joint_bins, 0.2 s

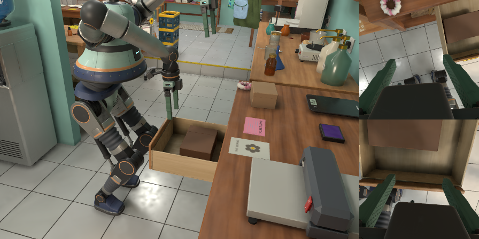R joints -47 128 27 111 -76 54 -138, 421 -315 204, 9 0 -100, 0 -100 0, 80. L joints 131 3 -111 65 127 -83 46, 497 -12 456, 20 -7 -98, -16 -99 4, 80. Torso joints 286. Camera 700 -1313 746, -21 85 -49, 96 26 4

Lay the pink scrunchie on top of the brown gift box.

153 99 103 157 99 127 138 255 118 143 120 148 108 161 119 255 127
